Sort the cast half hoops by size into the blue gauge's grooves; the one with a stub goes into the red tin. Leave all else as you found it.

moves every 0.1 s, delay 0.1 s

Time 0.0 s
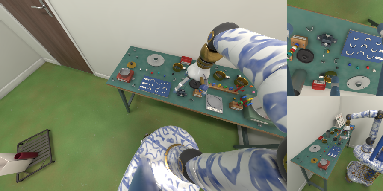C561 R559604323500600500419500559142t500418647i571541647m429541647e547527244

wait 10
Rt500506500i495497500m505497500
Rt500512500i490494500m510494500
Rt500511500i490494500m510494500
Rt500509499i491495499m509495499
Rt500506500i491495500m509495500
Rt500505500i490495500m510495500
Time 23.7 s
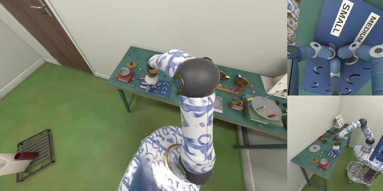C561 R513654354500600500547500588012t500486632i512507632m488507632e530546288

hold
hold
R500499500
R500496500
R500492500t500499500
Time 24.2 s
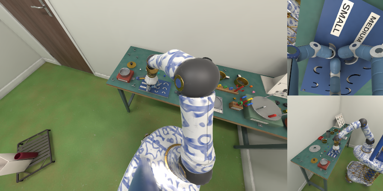C561 R513654354500600500547500588012t500485632i512507632m488507632e530546288

R503484501i501500500m499500500
R509477503500497500500
R525478509500491500500e511495496
R541483516500486500500m499500501e517499502
R551490521500483500500e522503509
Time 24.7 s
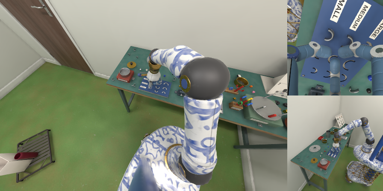C561 R521644357500600500539500592014t500485632i513507632m487507632e535544286

R555496522500481500500e524507513
R556501522500481500500e525510516
R555504522500481500500
R554504521500481500500
R550504519501483500500
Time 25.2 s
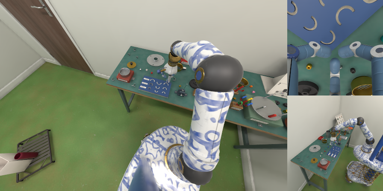C561 R551644369499600500505500600014t500485632i513507632m487507633e549550295

R538503515501487499500
R524501509501491499500
R512500504
R504500501500499500500
hold
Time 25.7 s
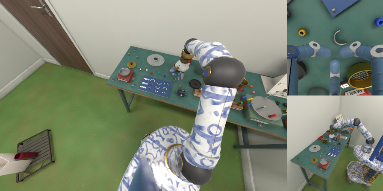C561 R566644374500600500487500599014t500485632i513507632m487507633e556554298

hold
R499508499t500497500i503502500m498502500
R500517499
R500521499500501500500
R500520499
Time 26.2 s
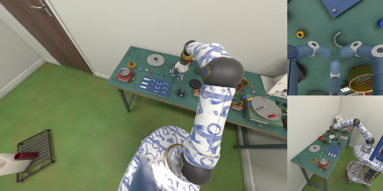C561 R566648374500600500486500599018t500483632i515508632m486508633e556555299

R500516499
R500512499
R500506500
hold
hold
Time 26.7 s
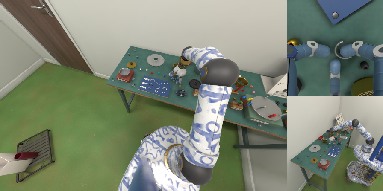C561 R566656374500600500487500599020t500482632i516509632m485509633e556557301

hold
Rt500505500i496498500m504497500
hold
Rt500505500m504497499
Rt500504500i496498500m505497499
Rt500504500i496498500m505498500
Rt500504500i496498500m504498500
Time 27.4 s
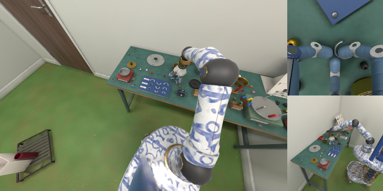C561 R566656374500600500487500599010t500487632i512507632m489506632e556557301

Rt500504500i496498500m504498500
Rt500504500i500500501m502499500
Rt500500499i498499499m502499499
Rt500502497i495497496m504497496
R500494500
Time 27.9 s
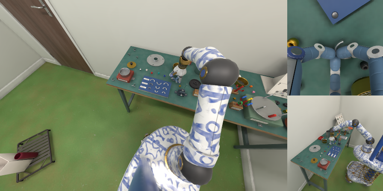C561 R566656374500600500487500599003t500492633i509506633m493504633e556557301

R500483500
R500475500m504499497
R500474499t500502499
R500480500
R500490500
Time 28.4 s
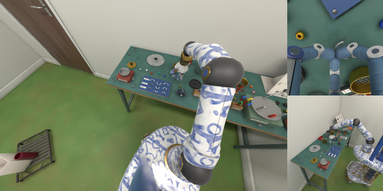C561 R566647373500600500487500599002t500491632i509505633m493503632e556554298

Rm504500498
Rt500501499i496498497m503500498
hold
R495500499500506500500m503501499
R486499495500516500500
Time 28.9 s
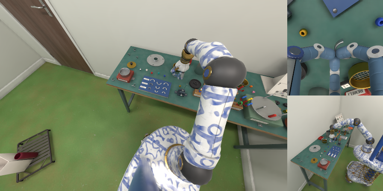C561 R566644373500600500487500599002t500491632i509505633m493503632e556553298

R477497491500526499500
R470496489500535500500
R465496488500540500500i495498496m504500498
R464496487499541500500t500502499
R464498487499541500500
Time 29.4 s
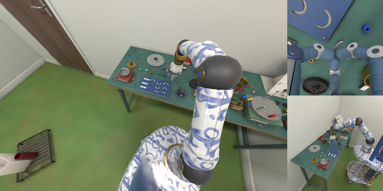C561 R552643369500600500539499592003t500491632i509505633m493504633e546549294

R464500487500541500500i494497496
R466504487500540500500
R468510488499538501500
R476515492499528501500
R488518496500514500500
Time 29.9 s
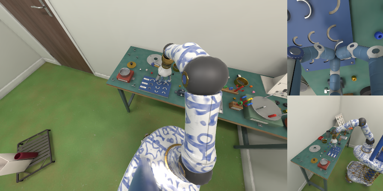C561 R532646362500600499594500535003t500491632i509505632m493504633e533547290

R497516498
Ri495498496
Rt500501500m503500499
hold
R500500500
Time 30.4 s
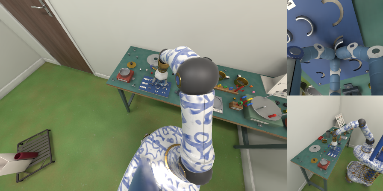C561 R530651361500600500596500528003t500491632i509505632m493504633e532548291

R500501500500501500500
R500504499500502500500
R500505499
R500505500
R500504500
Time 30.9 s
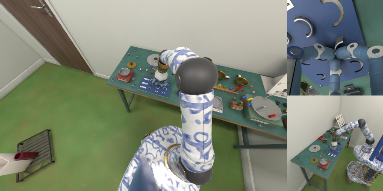C561 R530652361500600500597500526003t500491632i509505632m493504633e531548291

R500503500
hold
R500500499
hold
hold
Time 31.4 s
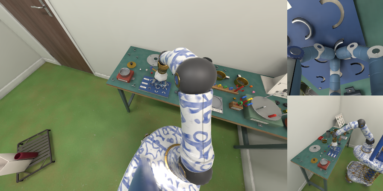C561 R530654361500600500597500526003t500491632i509505632m493504633e531549291

hold
Rt500500499i498499499m502500499
Rt500500501i499500500m501500500
Rt500499500i501501500m499501500
Rt500498500i502501500m498501500
Rt500497500i503501500m497502500
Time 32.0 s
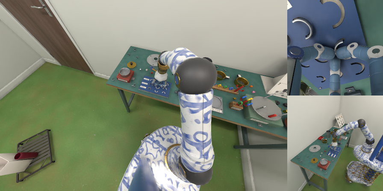C561 R530654361500600500596500526004t500491633i510506632m492504633e531549291

Rt500496500i503502500m497502500
Rt500496500m496502500
Ri501501500
Rm498501500
Rm498501500
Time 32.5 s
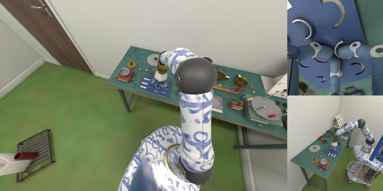C561 R530654361500600500596500526013t500485632i513507632m487507633e531549291

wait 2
R500498500
R500495500t500499500
R498488500500498500500
R496481501500494500500
R490480503500484500500
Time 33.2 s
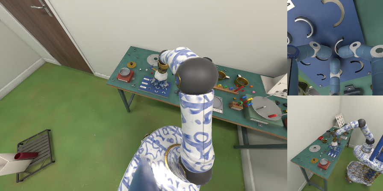C561 R529651361500600500596500527014t500485632i513507632m486508633e531548290

R481484507500470500500
R476489510500462500500
R475493510500461500500
R474496508500460500500
R474497507500460500500
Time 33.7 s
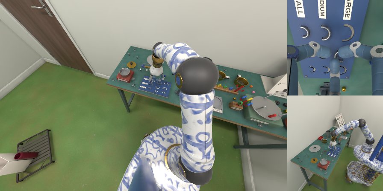C561 R520643365500600500568500573015t500485632i513507632m486508633e531548291

R475497505500460500500
R476498502500461501500
R475497499500460501500e495504502
R475497498500460500500
R475497496501460500500
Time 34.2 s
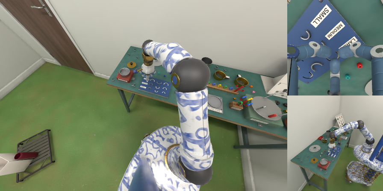C561 R504642367500600500491500600015t500485632i513507632m486508633e529552295

R475497495500460501500
R475497493500461500500
R475498493500461500500
R475497492500460500500
R476497491500460500500
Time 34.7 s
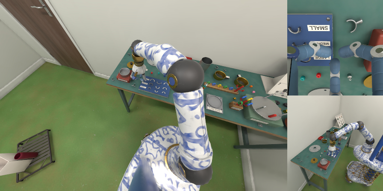C561 R492640365500600500430500571015t500485632i513507632m486508633e527553295

R477498491500464501500
R481498492500470501500
R488498495500480500500
R495499498500491500500
hold
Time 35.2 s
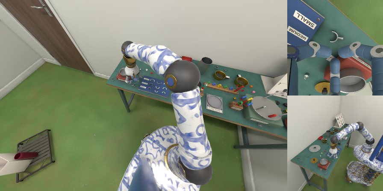C561 R481639361500600500402500519015t500485632i513507632m486508633e526555296

hold
R501502498501509499500t500497500i503502500m498501499
R501505497501518498500
R501513496502526497500t500498500m498501500
R503521496503532496500
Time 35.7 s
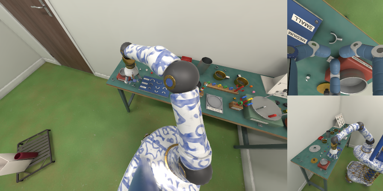C561 R481641360501600501404501529018t500482632i515509632m485508632e525554295

R503526495503534496500
R502526495504532497500
R501523496503523498500
R501517498502514499500
R501509500
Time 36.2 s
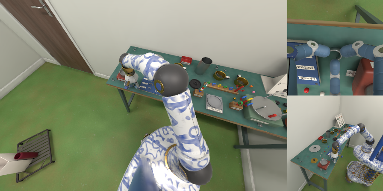C561 R482653358509600504435503576020t500482632i516509632m484509632e518556294

hold
R500500499500500500500
hold
Rt500503500i498499500m503499500
Rt500505500i496498500m504498500
Rt500505500m504498500
